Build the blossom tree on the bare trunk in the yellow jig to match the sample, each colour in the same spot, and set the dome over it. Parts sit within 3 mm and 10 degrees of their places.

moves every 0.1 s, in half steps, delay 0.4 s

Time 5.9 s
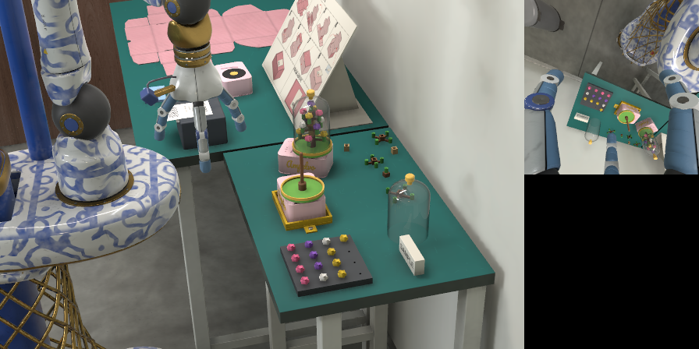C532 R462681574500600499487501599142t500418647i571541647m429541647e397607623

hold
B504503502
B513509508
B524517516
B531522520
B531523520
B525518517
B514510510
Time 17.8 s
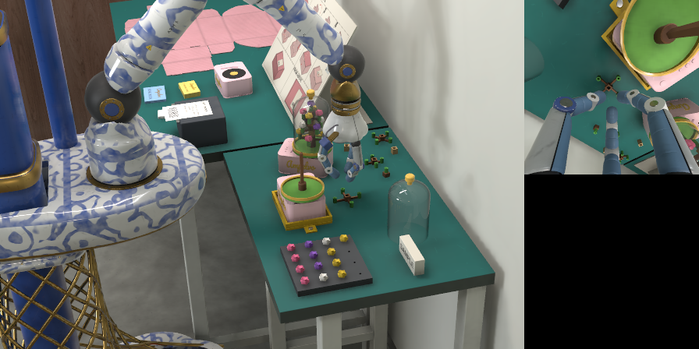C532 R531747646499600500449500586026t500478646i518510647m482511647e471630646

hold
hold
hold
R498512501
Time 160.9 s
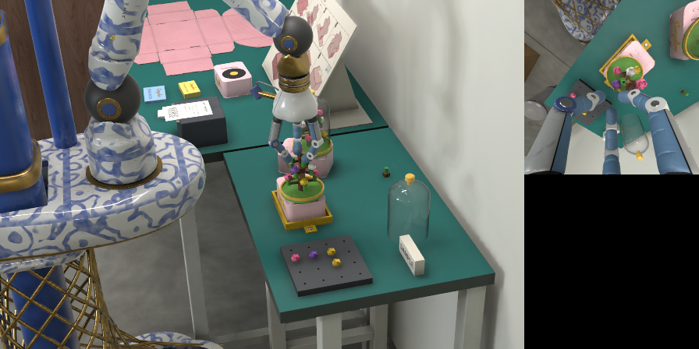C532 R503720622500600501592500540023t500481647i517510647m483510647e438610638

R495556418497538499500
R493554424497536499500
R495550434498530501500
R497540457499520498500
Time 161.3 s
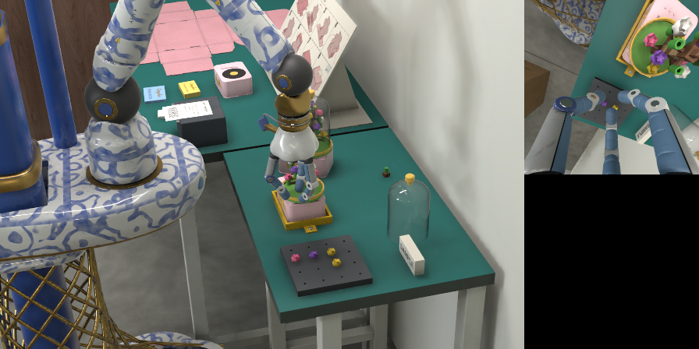C532 R502732605500600501599500514023t500481647i517510647m483510647e447614633

R498532477499512498500
R498518492
hold
R500500500
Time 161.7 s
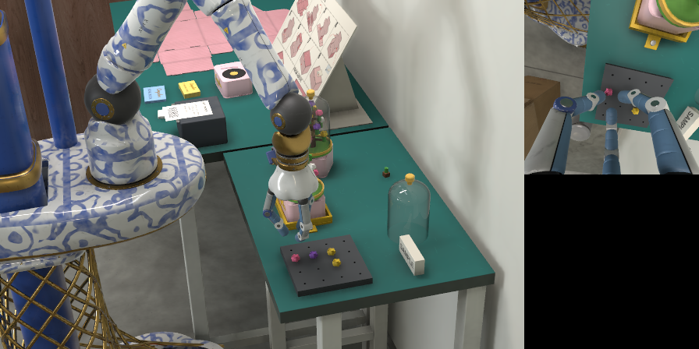C532 R500743590499600500599501490023t500481647i517510647m483510647e457620626

hold
hold
R500500500
R500502500
R500514500
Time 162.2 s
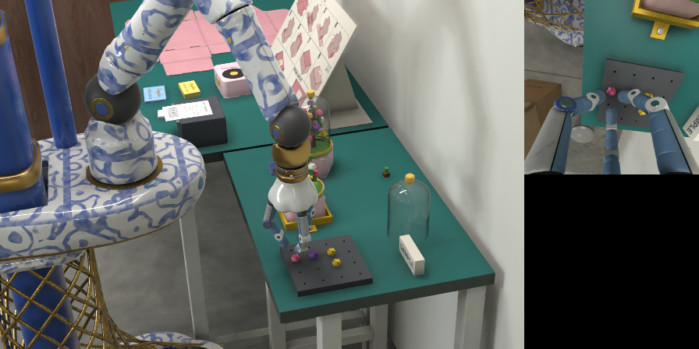C532 R500746588500600500599500486023t500481647i517510647m483510647e460623624

R500528500
R500534500
R498532501
R500522500
R500514500
hold
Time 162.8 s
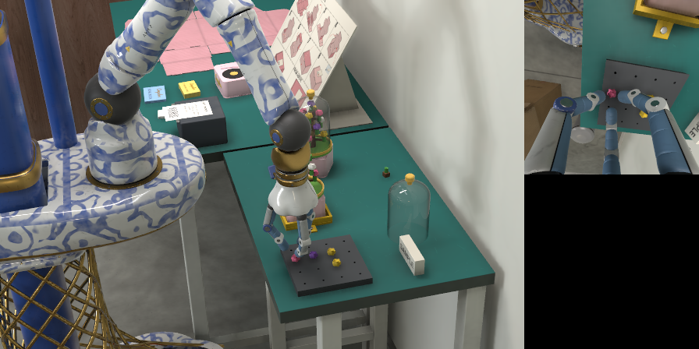C532 R500749588500600500599500486023t500481647i517510647m483510647e462624623

hold
Rt500504500i497498500m503498500
Rt500506500i495497500m505497500
Rt500506500
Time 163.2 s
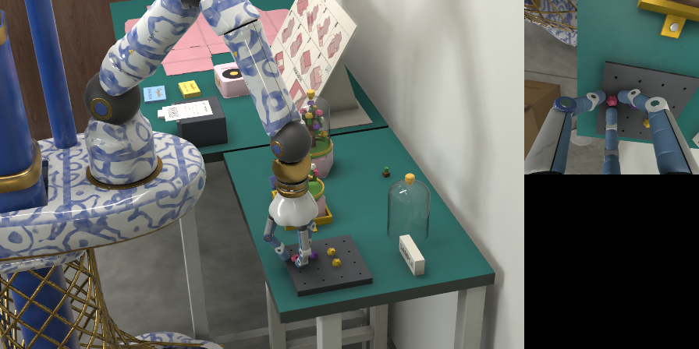C532 R500754588500600500599500487023t500481647i517510647m483510647e464627621

Rt500506500i495497500m505497500
Rt500502499i498499499m502499499
Rt500504498i495497497m505497497
Rt500504497
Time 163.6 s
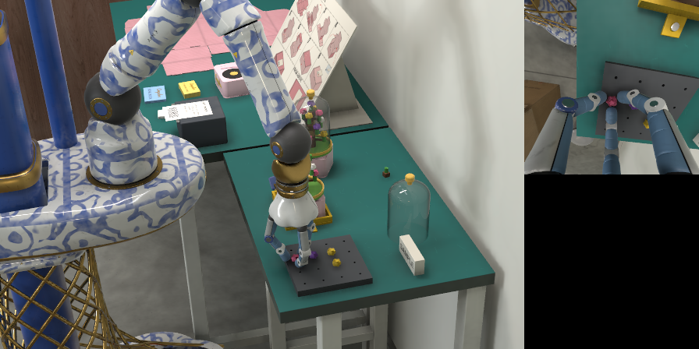C532 R500754588500600500599500487018t500484647i515509647m485509647e464627621

hold
hold
hold
R501482502
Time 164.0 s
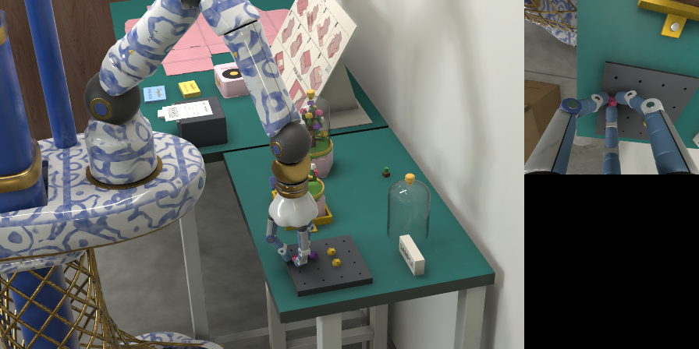C532 R500754588500600500599500487013t500486647i513508647m487508647e464627621

R501464506
R501450522
R505444539
R508438560
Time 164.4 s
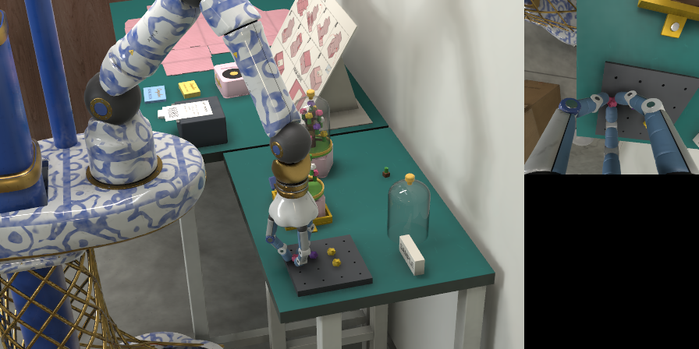C532 R500754588500600500599500487012t500487647i512507647m487507647e464626621

R511434575
R510434582
R512432583501500502500
R512432583
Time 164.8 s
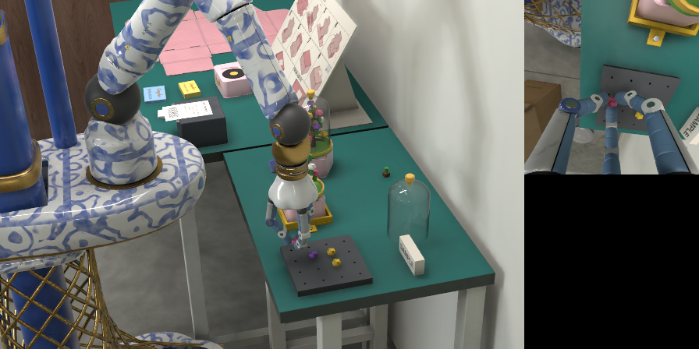C532 R501745592501600500599499486012t500487647i512507647m487507647e459621626

R511434581
R510442573
R509452562
R508474545
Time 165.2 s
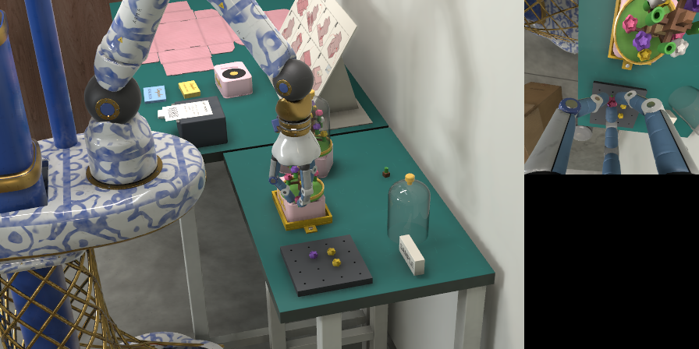C532 R503731608501600500599499486012t500487647i512507647m487507647e449614636

R506490531
R502498514
R501498506
hold
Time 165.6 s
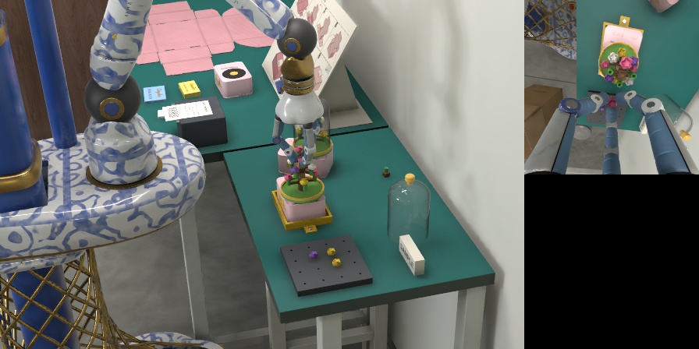C532 R506719624500600500599499486012t500487647i512507647m487507647e440611641

hold
hold
R500504500
R500508500
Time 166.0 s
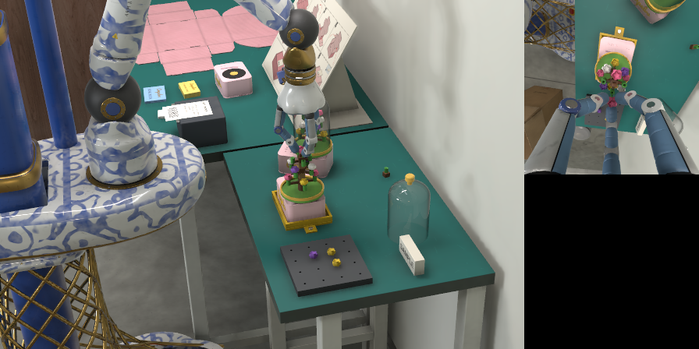C532 R507717628500600500599500486012t500487647i512507647m487507647e439611641

R499510498
R499510498
R499512498
R500512500
R502512499
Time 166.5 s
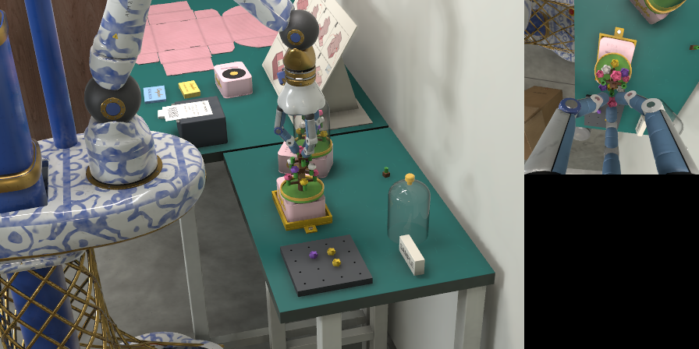C532 R507718628500600500599500486012t500487647i512507647m487507647e440611641

R500510500t500502499i496498498m503498498
R500506500t500501500i499499500m501499500
R500502500t500499500i501500500m499500500
Rt500499500i501501500m499501500
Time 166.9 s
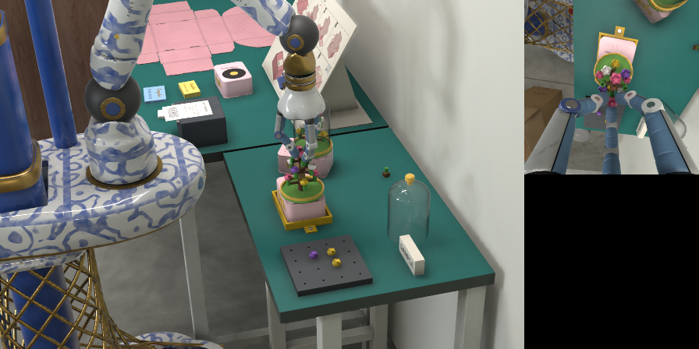C532 R507720628500600500599500486012t500487647i512507647m487507647e441611642

Rt500498500i502501500m498501500
Rt500498500i502502500m498502500
Rt500496500i503502500m497502500
hold
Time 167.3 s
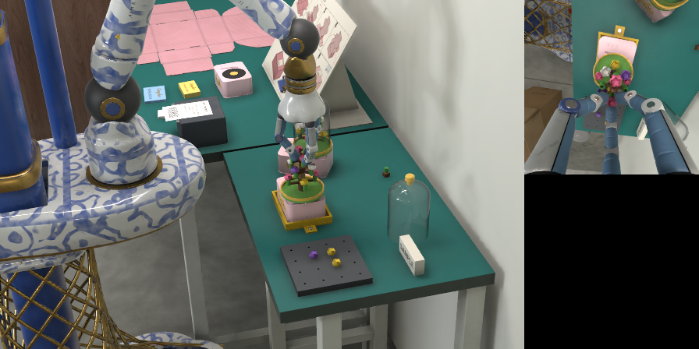C532 R507722628500600500599500486014t500486647i513507647m486508647e442612642

hold
hold
hold
hold
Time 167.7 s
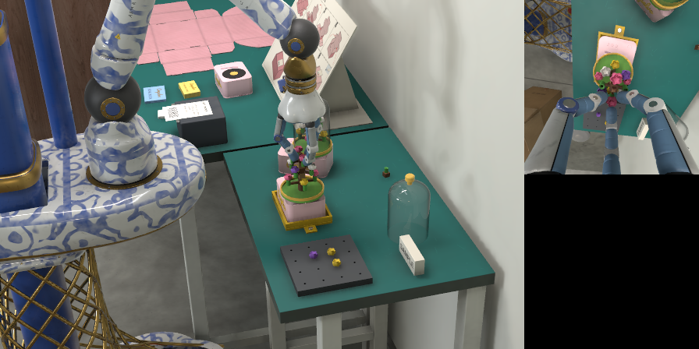C532 R507722628500600500599500486019t500483647i515509647m484509647e442612642

R500486496
R504472489500498500500
R509478472500494500500
R515496453500490500500
R521524433500484500500
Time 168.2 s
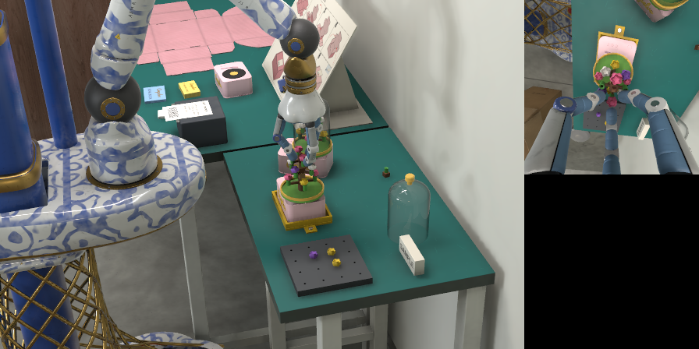C532 R507722628500600500599500486023t500481647i517510647m483510647e442612642

R526544419500480500500
R528558409500480500500
R529560407499480498500
R528560405499480498500
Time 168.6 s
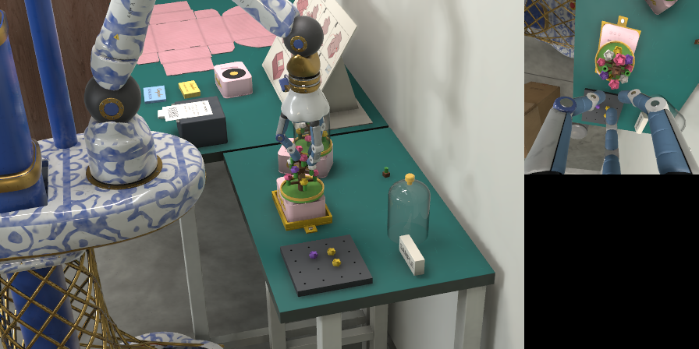C532 R509719621500600500600500492023t500481647i517510647m483510647e442612640

R529560407499480498500
R528558414499480498500
R523554427499482498500
R515544451499490498500
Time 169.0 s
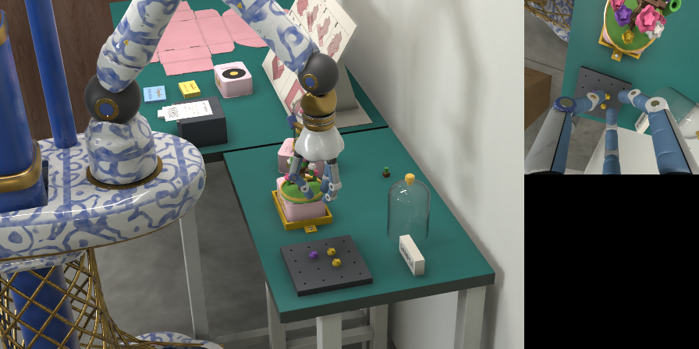C532 R514731602499600501600500507023t500481647i517510647m483510647e455618633

R509532476497494499500
R503518492
R501508497499500498500
hold
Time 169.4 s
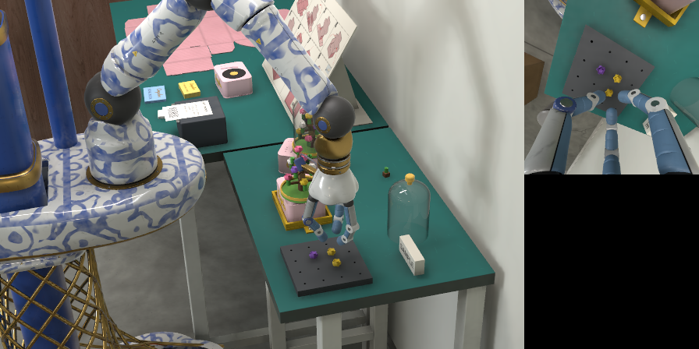C532 R519743584499600501598501520023t500481647i517510647m483510647e468630620

hold
hold
R501514502
R501528502
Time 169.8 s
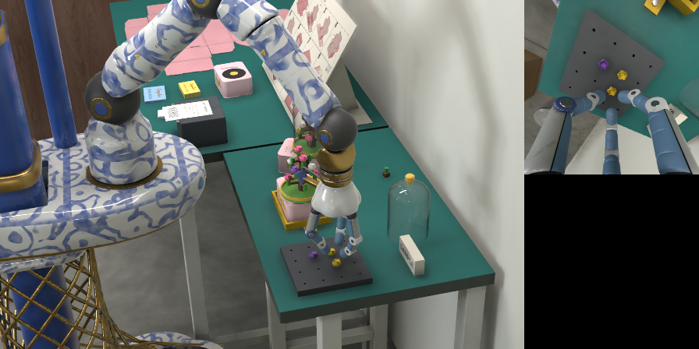C532 R520746583500600500598500521023t500481647i517510647m483510647e469632619

R500534500e518516500
R500532500
R500522500
R500514500
